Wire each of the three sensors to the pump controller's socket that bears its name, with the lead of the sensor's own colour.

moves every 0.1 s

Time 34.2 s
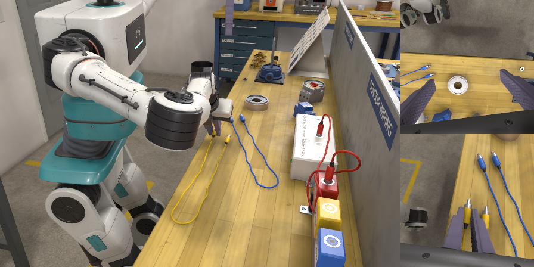C528 R512629491515581557597500475014e490565380 L526569575500600500506500600128e467527615

R504455490498499499500e497468493
R504449489494496498500
R504449488491493496500
R505451487488491495500
R506454485486490494500
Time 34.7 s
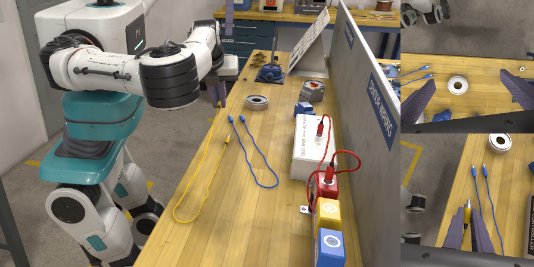C528 R515601484516588545599489487014e490546380 L526569575500600500506500600128e467527615

R507458482485490494500
R508461479485490494500
R509464475485490493500e495471506
R511467471485490493500
R512472467485490493500
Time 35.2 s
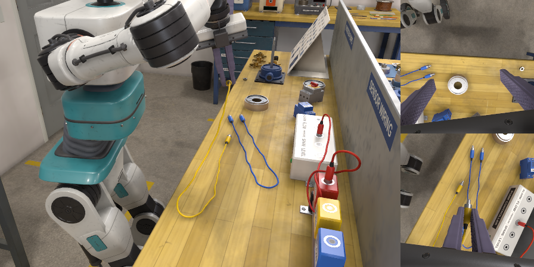C528 R521580471521595523596476511014e488530383 L526569575500600500506500600128e467527615

R514476463485491494500
R515481461485491494500
R515486459485490493500
R516490457485490493500
R516494457485490493500e487498488
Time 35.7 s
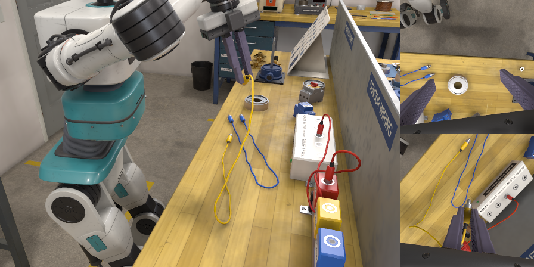C528 R529572448532595501588470537014e483526380 L526569575500600500506500600128e467527615

R516497457485490493500e486499487
R516499457485490493500
R516500457485491494500
R516500457485491494500
R516500457485490493500
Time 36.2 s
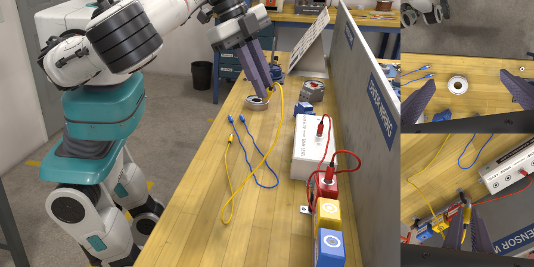C528 R539571424545587482575473561014e476528371 L526569575500600500506500600128e467527615

R516500456485490493500
R516500456486490494500
R516501457486490494500
R516502457485490493500e476512483
R516503458485490493500
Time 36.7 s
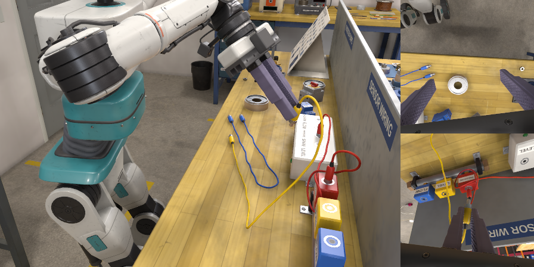C528 R548572400561574470558485580014e464535361 L526569575500600500506500600128e467527615

R516506458485490493500
R517512457486491493500
R518518457487492494500
R518525460489493495500
R516532471493495496500
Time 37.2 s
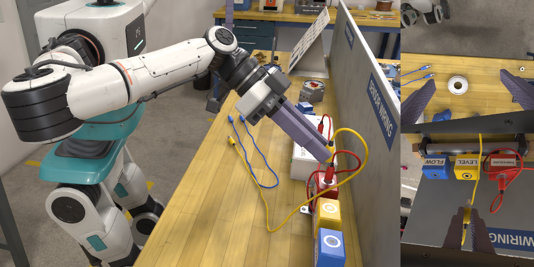C528 R558582377573559465543499590014e451547354 L526569575500600500506500600128e467527615

R512536483497498498500
R507530493
R503520498500500500500
R501509500
hold
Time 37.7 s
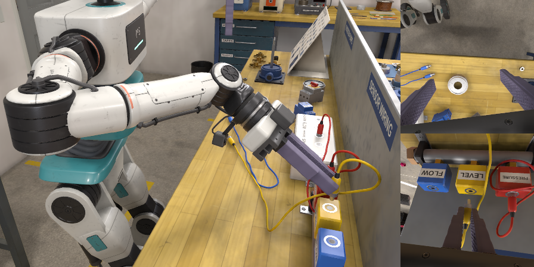C528 R561594374574557465542500591014e450551353 L526569575500600500506500600128e467527615

hold
R499503501
R498507502
R498508501
R499507500
R500507500
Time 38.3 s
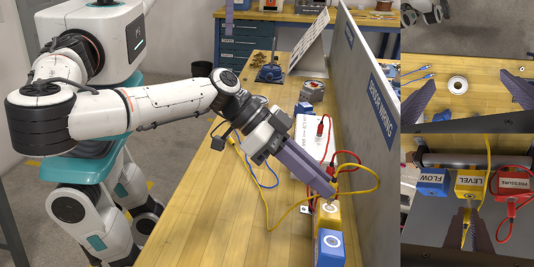C528 R560597374574557465542500591014e450552353 L526569575500600500506500600128e467527615

R500508500
R500510500
R500511500
R499515500501500502500
R499520499502500504500
